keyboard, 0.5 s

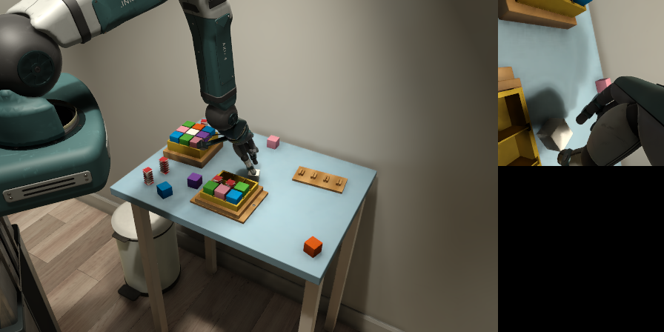R 26 690 955, 40 91 -15, 12 11 99, 25, tips 15 19 124, 15 75 126, 6 43 74. Base. Camera 743, 1 59 81, 100 -2 0

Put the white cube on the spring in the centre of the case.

> f16 x1
